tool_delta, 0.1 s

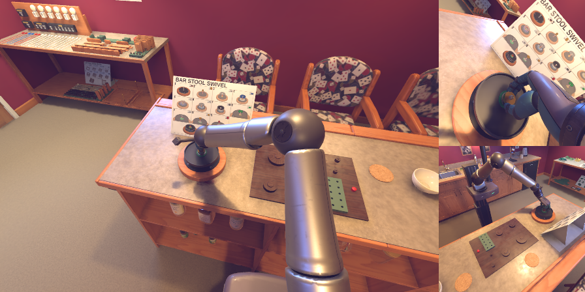R -82 686 613, -1 100 4, -16 -4 99, 25, tips 15 28 124, 24 67 126, 6 68 126, -10 42 56, -22 42 51. Base. Camera 773, 0 73 68, 100 0 0

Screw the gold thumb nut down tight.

R503497500500499521485t503529489i497481493m499479491r500502499l500500500 B500500500
